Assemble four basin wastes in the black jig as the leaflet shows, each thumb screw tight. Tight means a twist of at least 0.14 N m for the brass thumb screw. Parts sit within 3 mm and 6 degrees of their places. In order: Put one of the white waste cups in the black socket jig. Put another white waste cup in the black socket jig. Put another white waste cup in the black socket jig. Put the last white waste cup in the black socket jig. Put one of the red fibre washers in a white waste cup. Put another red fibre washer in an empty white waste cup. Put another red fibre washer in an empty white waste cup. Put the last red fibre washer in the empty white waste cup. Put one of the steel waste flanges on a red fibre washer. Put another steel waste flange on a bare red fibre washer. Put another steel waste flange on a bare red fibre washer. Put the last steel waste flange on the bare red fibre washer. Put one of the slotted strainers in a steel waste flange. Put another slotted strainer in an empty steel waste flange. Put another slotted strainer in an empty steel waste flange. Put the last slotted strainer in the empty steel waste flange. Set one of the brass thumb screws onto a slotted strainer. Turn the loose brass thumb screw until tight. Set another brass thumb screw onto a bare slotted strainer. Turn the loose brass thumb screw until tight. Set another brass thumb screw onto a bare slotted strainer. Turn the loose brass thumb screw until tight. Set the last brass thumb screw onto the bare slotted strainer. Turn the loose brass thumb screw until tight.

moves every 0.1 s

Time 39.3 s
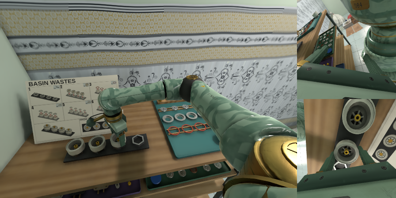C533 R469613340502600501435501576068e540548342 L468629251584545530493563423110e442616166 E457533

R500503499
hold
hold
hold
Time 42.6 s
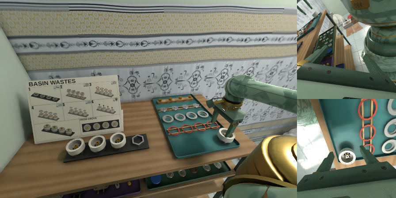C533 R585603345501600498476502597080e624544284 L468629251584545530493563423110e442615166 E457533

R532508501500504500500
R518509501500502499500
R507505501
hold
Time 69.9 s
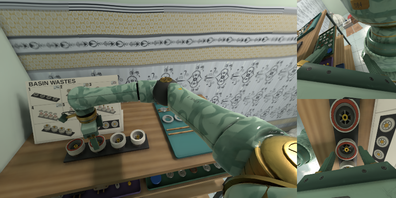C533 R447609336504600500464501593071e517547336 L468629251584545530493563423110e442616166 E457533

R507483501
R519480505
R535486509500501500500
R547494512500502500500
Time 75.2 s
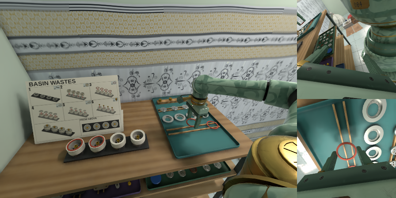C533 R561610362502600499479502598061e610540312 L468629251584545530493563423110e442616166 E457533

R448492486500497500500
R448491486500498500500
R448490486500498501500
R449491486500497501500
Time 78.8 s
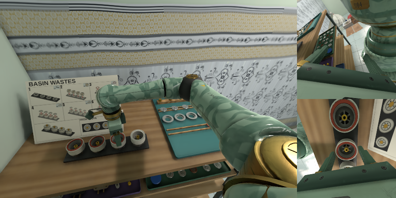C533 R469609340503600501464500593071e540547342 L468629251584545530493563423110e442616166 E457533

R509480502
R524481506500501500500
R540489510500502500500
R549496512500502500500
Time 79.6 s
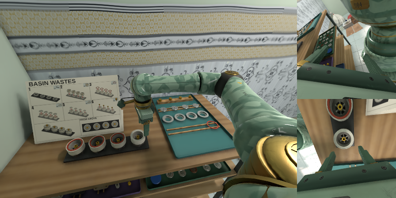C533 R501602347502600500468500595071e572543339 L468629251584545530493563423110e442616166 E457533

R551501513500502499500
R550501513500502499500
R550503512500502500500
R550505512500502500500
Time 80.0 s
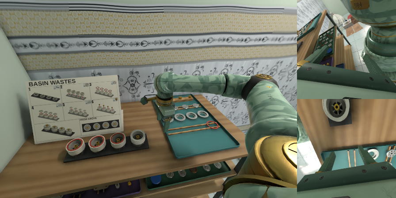C533 R523603353502600499471501596071e590543330 L468629251584545530493563423110e442616166 E457533

R549507512500502499500
R549509512500502499500
R548510512500502500500
R549509512500503500500
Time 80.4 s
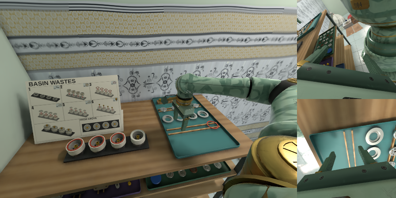C533 R544607357501600499474502597071e604541319 L468629251584545530493563423110e442616166 E457533

R549508513
R549506513500502499500e518500480
R549504513500502499500
R549504512501502500500
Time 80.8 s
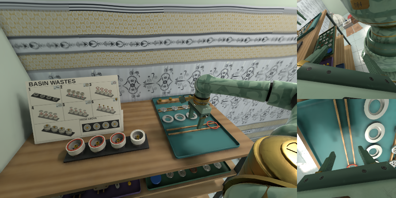C533 R566610363502600498477502597071e611541310 L468629251584545530493563423110e441616166 E457533

R550504512501502500500
R549503512500502499500
R547504512500502499500e506502490
R536508509501502500500e504505494
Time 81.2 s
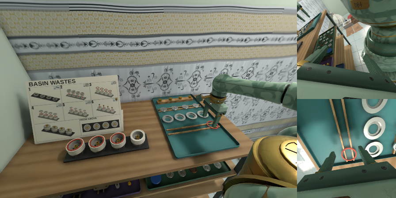C533 R587612367501600498480503598071e615540304 L468629251584545530493563423110e442616166 E457533

R523511506
R511508503
R503503501500500499500
hold
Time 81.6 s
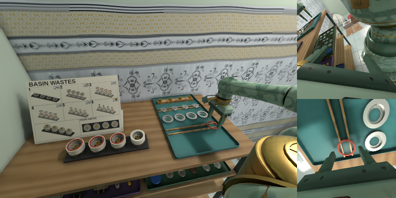C533 R593616369501600498481502598071e615541304 L468629251584545530493563423110e441616166 E457533

hold
R500499499
hold
R500503500
R499510500
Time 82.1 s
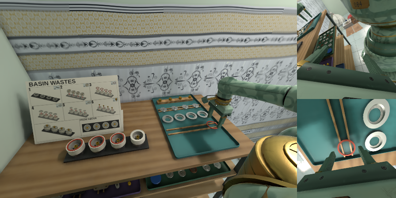C533 R593616369502600498481502598071e615541304 L468629251584545530493563423110e441616166 E457533

R499513499
R500512499
R500508500
R500503500
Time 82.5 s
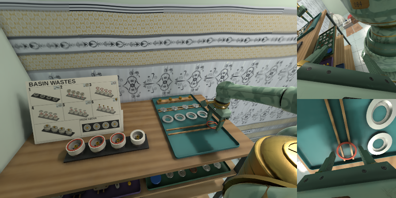C533 R593621369502600498481502598071e614542305 L468629251584545530493563423110e441616166 E457533

hold
hold
R500500500500500500486
R500500500
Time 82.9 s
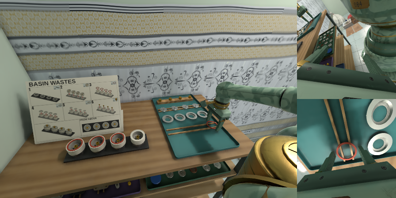C533 R593621369502600498481502598069e614542305 L468629251584545530493563423110e441616166 E457533

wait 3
R500499500500500500495
hold
hold
R499489499
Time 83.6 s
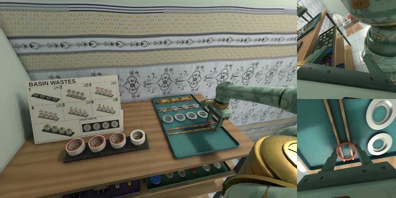C533 R593621369502600498481502598061e614542305 L468629251584545530493563423110e441616166 E457533

R495478498
R481474494500499500500
R466476490
R455484488500498500500
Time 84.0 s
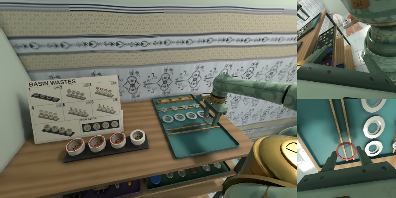C533 R583610366502600499480501598061e615540304 L468629251584545530493563423110e441616166 E457533

R450492487499497500500e493501511
R449496486499497500500e491504514
R449496486
R449495486500498501500
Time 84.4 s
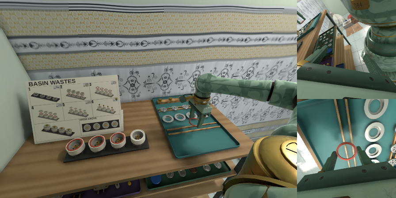C533 R563608362503600499477502597061e611540310 L468629251584545530493563423110e441616166 E457533

R449495486500497501500
R449493486500497501500
R450492486499497500500
R450493486499497500500
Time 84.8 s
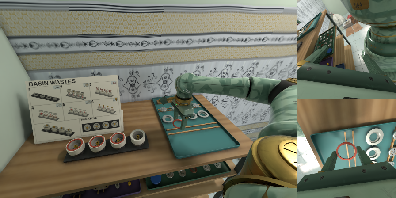C533 R538605355503600499472502596061e602541321 L468629251584545530493563423110e441616166 E457533

R450494486
R449494486500498501500
R449495486500497501500e462500524
R449497486500497500500
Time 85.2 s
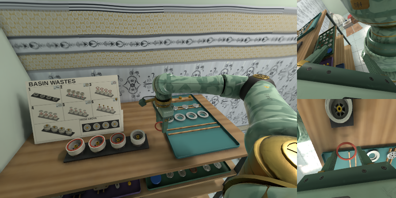C533 R516603350503600499469501595061e587543332 L468629251584545530493563423110e441616166 E457533

R450499486500497500500
R450501486500497501500
R453502487500498501500
R465507490
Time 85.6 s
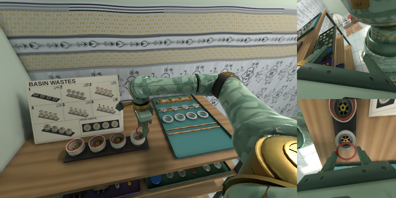C533 R497604345503600500465501594061e567544340 L468629251584545530493563423110e442616166 E457533

R478511494500499501500
R491508497
hold
hold
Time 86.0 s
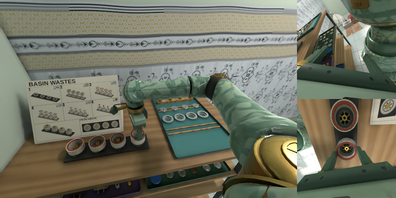C533 R491607344502600500465501593061e562546341 L468629251584545530493563423110e441616166 E457533

R500500500
hold
R500501500
R501503500501500499500
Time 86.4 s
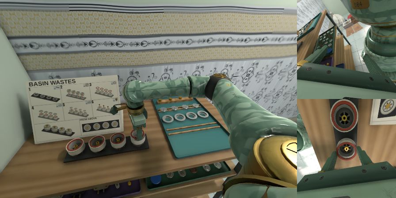C533 R491607344502600500465501593061e562546341 L468629251584545530493563423110e442616166 E457533

R501504500
R500505500
R500504500
hold
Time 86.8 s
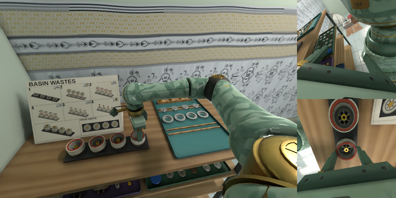C533 R491609344503600501465501593061e561547341 L468629251584545530493563423110e442616166 E457533

hold
R500500499500500500510
hold
hold
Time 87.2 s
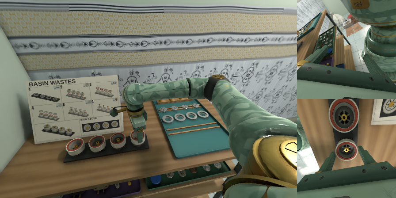C533 R491610344503600501465501593071e561547341 L468629251584545530493563423110e442616166 E457533

R501499500
R501498500
R500492500
R500485498
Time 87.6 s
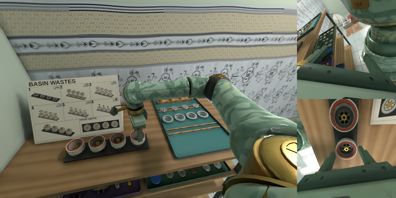C533 R491607344503600501465501593071e561546341 L468629251584545530493563423110e442616166 E457533

R502481490
R504481482
R504488480
R504496483
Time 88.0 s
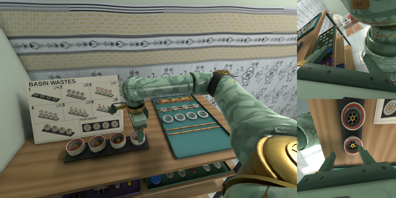C533 R492601337503600501465500594071e563543341 L468629251584545530493563423110e441616166 E457533

R502499490
hold
hold
hold
B501497502
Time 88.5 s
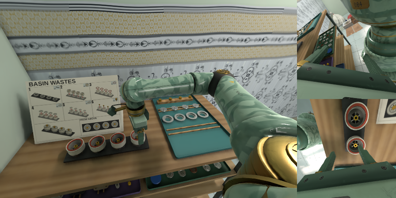C533 R492601335503600501465500594071e563542341 L468629251584545530493563423110e442616166 E457533

B506487509
B513475518
B519465525
B521461528
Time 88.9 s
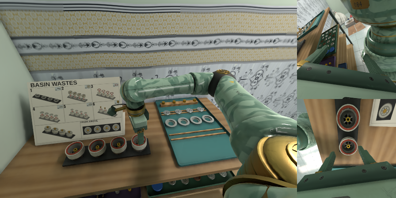C533 R492601336503600501465500594071e563542341 L468629251584545530493563423110e442616166 E457533

B519464526
B514473520
R500499498 B508485511
hold
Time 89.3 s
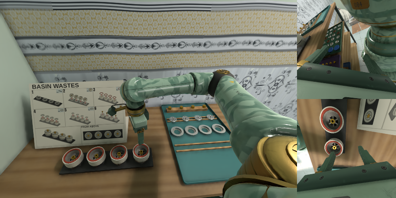C533 R492601335503600500465501594071e563542340 L468629251584546529493563423110e441615165 E457533

hold
hold
hold
hold
